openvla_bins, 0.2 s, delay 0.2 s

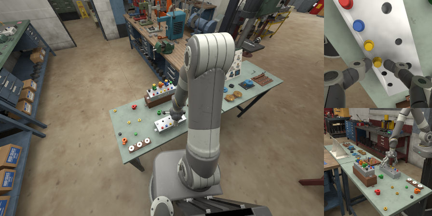R 105 107 896, 0 55 83, 0 -83 55, 20, tips 0 -23 176, 30 106 171, 0 21 178, -30 106 171. Base. Camera 866, 0 -59 -81

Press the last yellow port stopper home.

128 125 123 128 128 128 35 128 128 128 128 131 125 128 128 128 128 131 125 128 128 128
